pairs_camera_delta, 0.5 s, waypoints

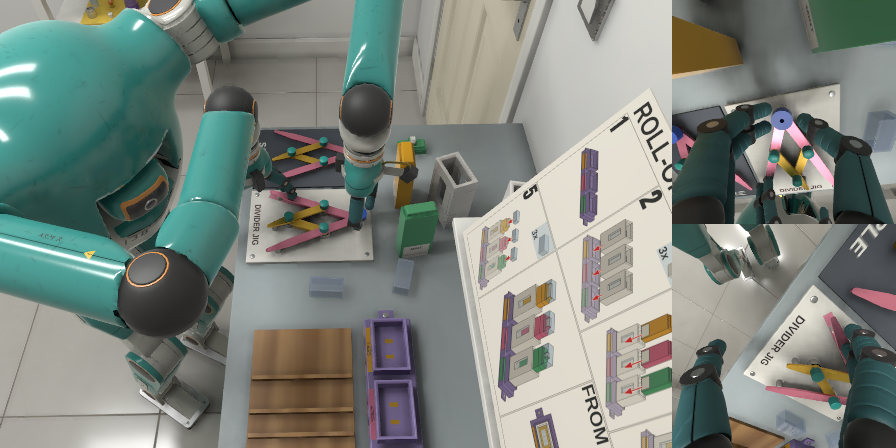R -141 -22 986, 2 57 82, 75 -55 36, 126, tips 0 -75 146, 12 74 147, -12 74 147. L 41 -21 971, 0 57 82, -23 80 -55, 28, tips 0 23 146, 12 -21 147, -12 -22 147. Base. Camera 823, -1 -58 -81

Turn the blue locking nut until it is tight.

R: position x=+0 y=+1 z=+1 rotation rx=-0.4 ry=-0.4 rz=+0.3 thumb thumb_x=+0 thumb_y=+0 thumb_z=+0 middle middle_x=+0 middle_y=-3 middle_z=+1 | L: position x=+3 y=-1 z=+1 rotation rx=+0.0 ry=-34.8 rz=-49.5 grip=+1 thumb thumb_x=+0 thumb_y=+0 thumb_z=+0 index index_x=+0 index_y=-1 index_z=+0 middle middle_x=+0 middle_y=+0 middle_z=+0 | base forward=+0 left=+0 turn_left=+0.0
